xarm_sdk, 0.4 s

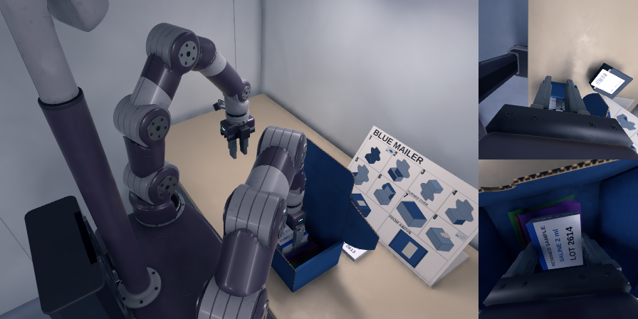R 402 69 57, 0 -1 -100, 0 100 -1, 83. L 367 297 246, -1 0 -100, 100 0 -1, 28. Base. Camera -62 -437 951, 38 65 -66, 85 -53 -3
right.set_servo_cartesian([402.3, 69.4, 56.9, -179.7, 0.0, -179.7])
right.set_gripper_position(747)
left.set_servo_cartesian([366.6, 296.7, 245.8, -179.4, 0.3, 89.8])
left.set_gripper_position(254)
base.move(0.0, 0.0, 0.0)

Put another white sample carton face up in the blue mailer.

right.set_servo_cartesian([402.7, 69.5, 56.1, -179.7, 0.0, -179.7])
right.set_gripper_position(846)
left.set_servo_cartesian([366.6, 296.7, 245.8, -179.4, 0.2, 89.8])
